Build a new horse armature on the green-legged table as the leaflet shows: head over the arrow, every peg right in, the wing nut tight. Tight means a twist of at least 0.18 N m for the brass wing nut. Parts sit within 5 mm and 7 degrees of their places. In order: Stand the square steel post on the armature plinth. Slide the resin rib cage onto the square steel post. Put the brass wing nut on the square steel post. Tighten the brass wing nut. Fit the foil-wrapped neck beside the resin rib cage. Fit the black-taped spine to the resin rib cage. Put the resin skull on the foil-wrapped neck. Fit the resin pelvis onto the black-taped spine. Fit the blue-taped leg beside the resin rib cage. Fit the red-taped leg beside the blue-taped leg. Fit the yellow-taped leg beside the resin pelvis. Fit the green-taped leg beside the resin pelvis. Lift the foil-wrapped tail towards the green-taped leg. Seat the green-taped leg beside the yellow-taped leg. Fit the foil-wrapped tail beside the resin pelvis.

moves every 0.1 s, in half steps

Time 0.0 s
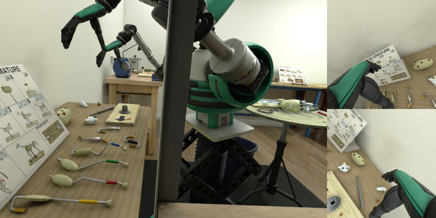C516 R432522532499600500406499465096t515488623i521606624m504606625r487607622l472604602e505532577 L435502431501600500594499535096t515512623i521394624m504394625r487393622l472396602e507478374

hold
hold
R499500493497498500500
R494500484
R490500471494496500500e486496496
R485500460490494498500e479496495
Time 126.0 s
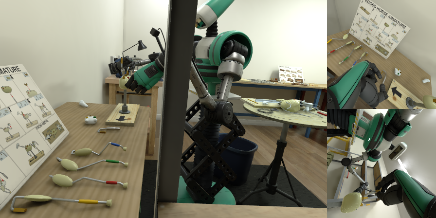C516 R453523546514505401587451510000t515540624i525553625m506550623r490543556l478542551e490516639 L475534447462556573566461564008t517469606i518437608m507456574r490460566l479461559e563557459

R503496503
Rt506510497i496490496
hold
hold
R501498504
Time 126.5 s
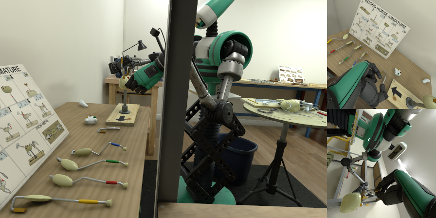C516 R453523546514505401587451510000t516540624i523554626m506549623r490543556l478542551e490516640 L475534447462556573566461564008t517469606i518437608m507456574r490460566l479461559e563557459

hold
R501496504
hold
R501498501
hold
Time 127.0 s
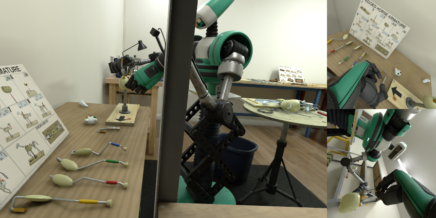C516 R453522546514505401587451510000t516539624i523554626m506549623r490543556l478542551e490515640 L475534447462556573566461564008t517469606i518437608m507456574r490460566l479461559e563557459

hold
hold
R501504504496500501500
R501510504490502501500
R503516506483502502500
R504520504477502502500
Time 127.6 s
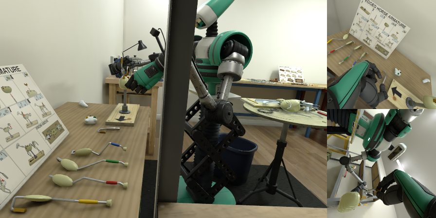C516 R453523547513499401587453512000t516539624i523554626m506549623r490543556l478542551e490517639 L475534447462556573566461564008t517469606i518437608m507456574r490460566l479461559e563557459

R503520503476502503500
R503520503476504503500
R501518504476504503500
R501520504477502502500
R501520504477502502500
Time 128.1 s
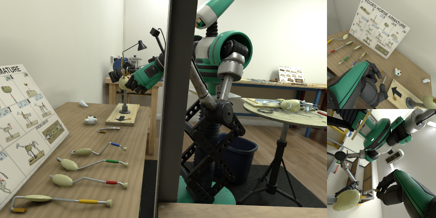C516 R453527547511479403589458519000t516539624i523554626m506549623r490543556l478542551e490524635 L475534447462556573566461564008t517469606i518437608m507456574r490460566l479461559e563557459

R503520503477502502500t503511496i498489496
R503516503480502502500
R503512503486502502500
R503506503491502502500
hold
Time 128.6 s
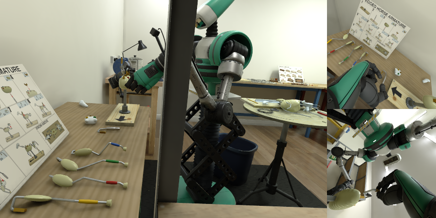C516 R453529547510465407590463524000t516540624i524554626m506549623r490543556l478542551e490528631 L475534447462556573566461564008t517469606i518437608m507456574r490460566l479461559e563557459

hold
hold
R500500503
R500496503
R501494501
R503494503
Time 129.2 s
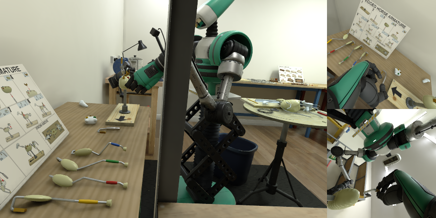C516 R453529547510465407590463524000t516540624i524554626m506549623r490543556l478542551e490528631 L475534447462556573566461564008t517469606i518437608m507456574r490460566l479461559e563557459

hold
hold
hold
R503498503
R503494503
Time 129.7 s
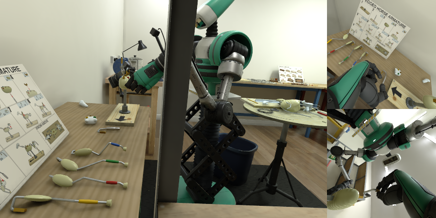C516 R453528547510465407590463524000t516540624i524554626m506549623r490543556l478542551e490528632 L475534447462556573566461564008t517469606i518437608m507456574r490460566l479461559e563557459

R501492501
R501494501
hold
R501500504
hold
Rt503510497
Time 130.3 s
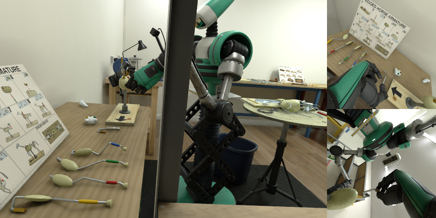C516 R453526547510465407590463524000t516540624i524554626m506549623r490543556l478542551e490527632 L475534447462556573566461564008t517469606i518437608m507456574r490460566l479461559e563557459

hold
R503500503
R503498503
R501494501
R500494503
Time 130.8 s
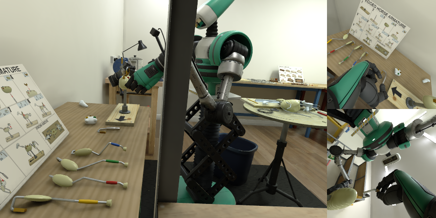C516 R453526547510465407590463524000t515539624i524554626m506549623r490543556l478542551e490527633 L475534447462556573566461564008t517469606i518437608m507456574r490460566l479461559e563557459

R501496504
hold
R503500503
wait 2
R503500503
R503498503
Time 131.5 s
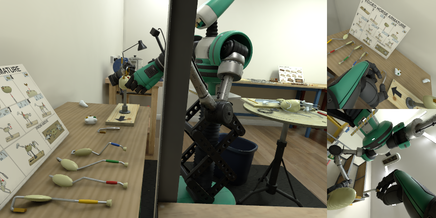C516 R453525547510465407590463524000t515539624i524554626m506549623r490543556l478542551e490527633 L475534447462556573566461564008t517469606i518437608m507456574r490460566l479461559e563557459

R500496503
hold
hold
R503500503
hold
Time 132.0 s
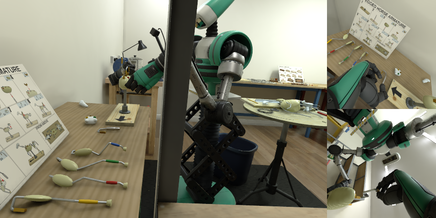C516 R453524547510465407590463524000t515539624i524554626m506549623r490543556l478542551e490527633 L475534447462556573566461564008t517469606i518437608m507456574r490460566l479461559e563557459

hold
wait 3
R503504503496500498500
R503508503492500500500
R501512501487498498500
R501514501483498496500
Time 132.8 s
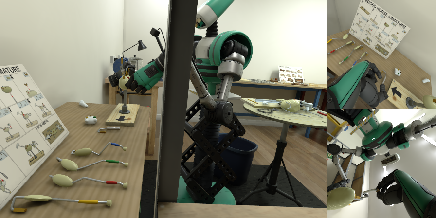C516 R453525547510462408590463525000t515539624i524554626m506549623r490543556l478542551e490528631 L475534447462556573566461564008t517469606i518437608m507456574r490460566l479461559e563557459

R501516501480498496500
R501516501479498497500
R501516501480498499500
R501516501482498498500
R503512500486498496500e501524462
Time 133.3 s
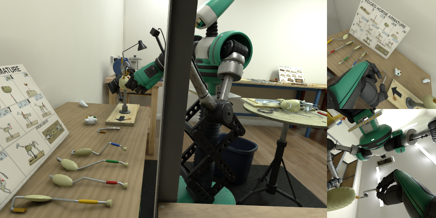C516 R453528548511446417588466533000t515539624i524554626m506549623r490543556l478542551e490534623 L475534447462556573566461564008t517469606i518437608m507456574r490460566l479461559e563557459

R503508500490500498500e510530467
Re508524476
R501502504 L501500504
hold
hold
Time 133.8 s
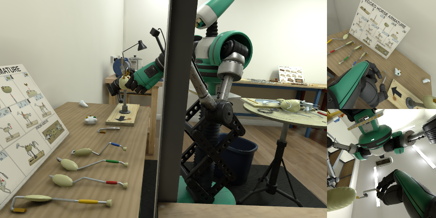C516 R453529547510442419588467535000t515539624i524554626m506549623r490543556l478542551e492538620 L475534447462556573566461564008t517469606i518437608m507456574r490460566l479461559e563557459

hold
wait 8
R503500503
R503496503
R501496504
R501496504
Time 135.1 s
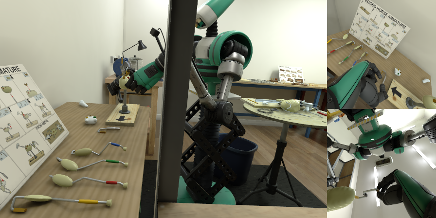C516 R453528548510442419588467535000t515539624i524554626m506549623r490543556l478542551e492538621 L475534447462556573566461564008t517469606i518437608m507456574r490460566l479461559e563557459

hold
hold
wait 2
R503498503
R503496503
R503494503
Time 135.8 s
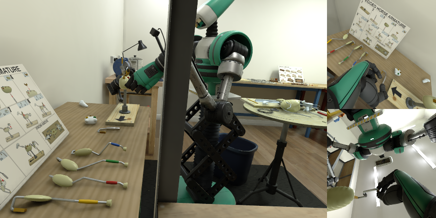C516 R453527548510442419588467535000t515539624i524554626m506549623r490543556l478542551e492537621 L475534447462556573566461564008t517469606i518437608m507456574r490460566l479461559e563557459

hold
hold
R500500503
hold
hold
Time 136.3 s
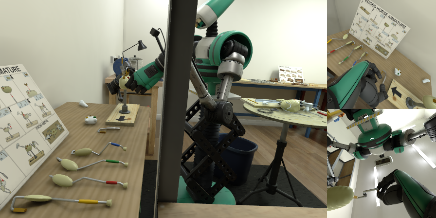C516 R453527548510442419588467535000t515539624i524554626m506549623r490543556l478542551e492537622 L475534447462556573566461564008t517469606i518437608m507456574r490460566l479461559e563557459

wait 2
R503500503
R503498503
R503496503
R503496503
hold
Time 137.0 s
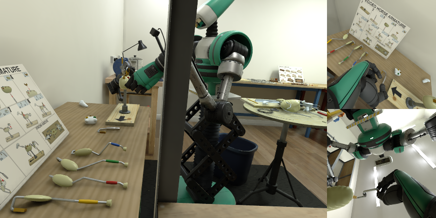C516 R453526547510442419588467535000t515539624i524554626m506549623r490543556l478542551e492537622 L475534447462556573566461564008t517469606i518437608m507456574r490460566l479461559e563557459

R501500504
hold
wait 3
R501502501500498500500
R501504501501498499500
R500506500504496499500
